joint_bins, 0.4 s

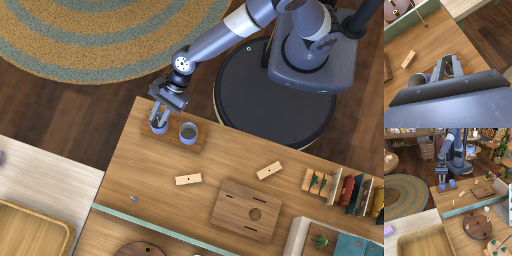R joints 59 33 94 62 27 94, 422 -426 96, 64 -29 -71, -41 -91 0, 22. Torso joints 458. Base. Camera 739 -252 1374, -24 -5 -97, -20 98 0

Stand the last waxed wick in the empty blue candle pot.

129 121 129 118 132 138 52 128 128 128 128
